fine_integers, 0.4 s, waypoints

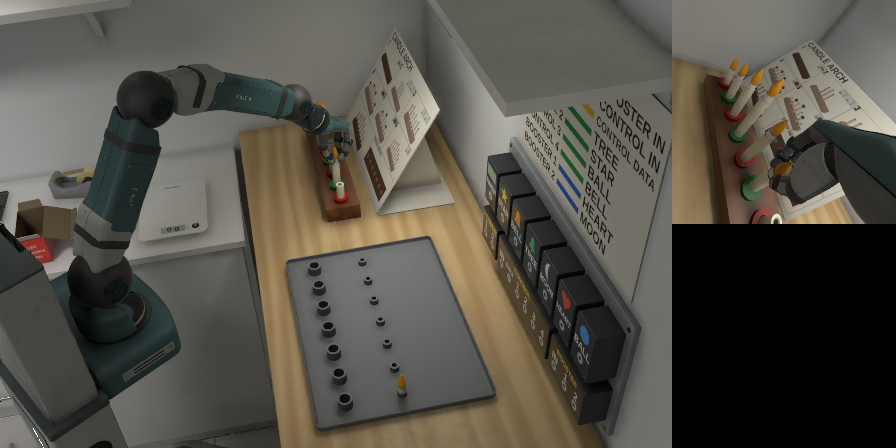R 676 36 126, 1 0 -100, 100 3 1, 5, tips 14 35 123, 25 57 126, 6 53 124. Base. Camera -260 -1078 1131, 49 59 -64, 73 -68 -7
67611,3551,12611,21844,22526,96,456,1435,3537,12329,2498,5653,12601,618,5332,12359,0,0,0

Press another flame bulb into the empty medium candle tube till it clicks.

67501,3475,11319,21861,22602,47,0,1734,5533,11608,2111,4289,12093,547,4653,12041,-56,-7,-5
